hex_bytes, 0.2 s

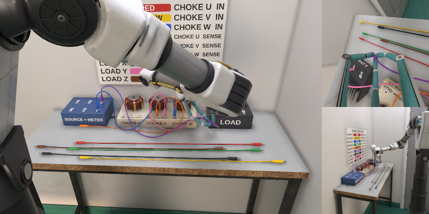R 174 532 800, 61 77 -19, -74 64 21, 6, tips 0 -12 199, 7 4 199, -7 5 199. Base. Camera 616, -2 50 87, 100 3 0

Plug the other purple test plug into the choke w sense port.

7DB7D872D6EC8CE919FFF800800800800800800800800800800800800
